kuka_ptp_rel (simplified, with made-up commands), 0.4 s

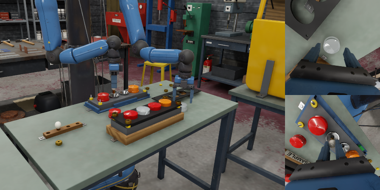R joints -52 -3 114 0 -111 -13, 278 43 103, -1 0 -100, -91 41 0, 21. L joints 13 16 82 0 -97 -57, 523 317 56, 1 0 -100, 70 72 0, 76. Torso joints 769. Base. Camera 1415 -510 525, -79 51 -35, 53 85 3

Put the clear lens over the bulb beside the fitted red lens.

R: PTP_REL {A1 -0.17, A2 -0.21, A3 -1.89, A4 0.01, A5 2.08, A6 0.16}
R: GRIP(11.9)
L: PTP_REL {A1 -0.36, A2 -0.01, A3 -2.61, A4 0.01, A5 2.59, A6 0.35}
